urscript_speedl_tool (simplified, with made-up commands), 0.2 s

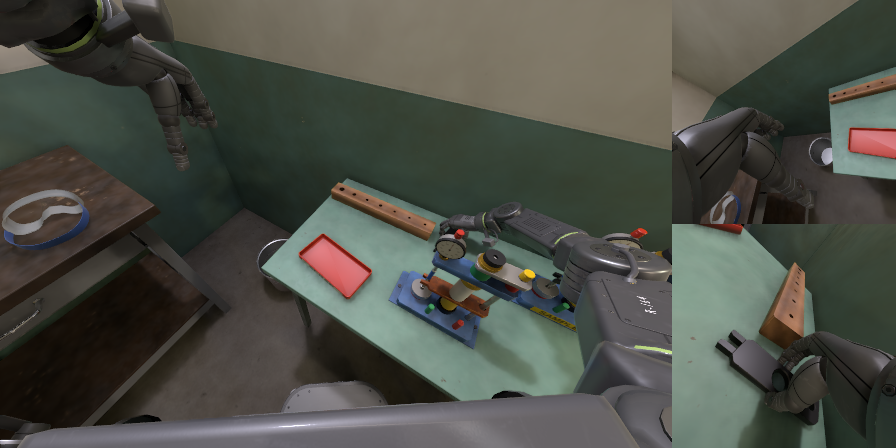R 397 630 467, -3 100 3, -71 -4 70, 37, tips 13 14 104, 20 63 105, 5 63 105, -8 34 53, -18 33 48. L -180 151 269, 0 100 0, 5 0 -100, 81, tips 13 10 103, 18 -89 104, 3 -90 105, -11 -90 102, -24 -88 86. Base. Head -3 50. Camera 643, 0 77 64, 100 0 0

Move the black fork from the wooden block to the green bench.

right: speedl(in_tool([0.000, 0.000, -0.003, 0.00, 0.00, 0.00]), a=5)
right: rq_move(187)
right: set_thumb([0.004, 0.024, -0.006])
right: set_index([-0.003, -0.009, -0.001])
right: set_middle([-0.002, -0.011, -0.002])
right: set_ring([0.000, 0.004, -0.010])
right: set_little([-0.001, 0.005, -0.011])
left: speedl(in_tool([0.000, 0.000, 0.000, 0.00, 0.00, 0.00]), a=5)
left: rq_move(0)
left: set_thumb([0.000, 0.000, 0.000])
left: set_index([0.000, 0.000, 0.000])
left: set_middle([0.000, 0.000, 0.000])
left: set_ring([0.000, 0.000, 0.000])
left: set_little([0.000, 0.000, 0.000])
set_base([0.000, 0.000, 0.00])
set_head([0.00, 0.00])
